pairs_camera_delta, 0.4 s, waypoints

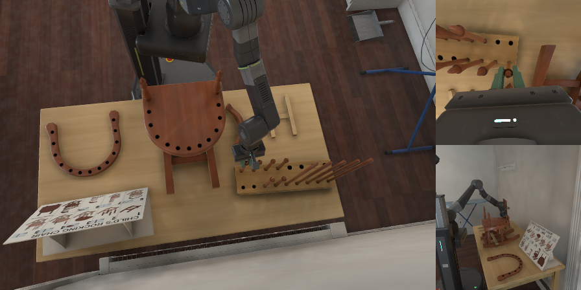R 107 70 1187, -1 52 85, -97 21 -14, 18. Base. Camera 1303, 7 -31 -95

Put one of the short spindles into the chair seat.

position x=-27 y=-54 z=-131 rotation rx=-0.3 ry=+0.8 rz=+2.0 grip=-18
